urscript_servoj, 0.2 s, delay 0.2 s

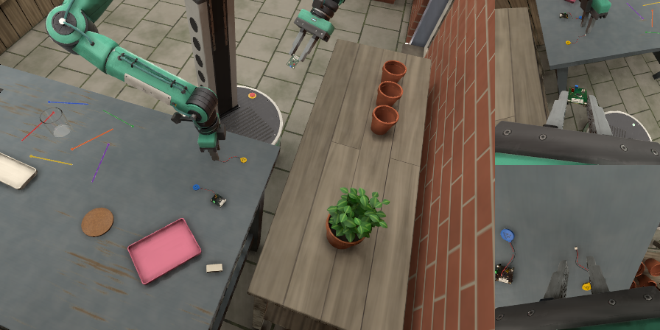R joints 31 59 -58 96 61 -66 -17, 511 -394 47, 8 8 -99, -76 65 -1, 28. L joints 23 22 -44 117 -128 74 -23, 458 -36 214, 12 -69 -71, -98 -17 0, 29. Torso joints 822. Camera 1060 -678 902, -44 33 -84, 59 80 0
servoj([0.5336, 1.0316, -1.0062, 1.6724, 1.0700, -1.1523, -0.2997]) # right
rq_move(190) # right
servoj([0.3974, 0.3767, -0.7743, 2.0465, -2.2337, 1.2914, -0.3982]) # left
rq_move(188) # left
set_torso([0.822])

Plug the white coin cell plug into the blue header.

servoj([0.5245, 1.0182, -1.0107, 1.6505, 1.0586, -1.1352, -0.3055]) # right
rq_move(211) # left
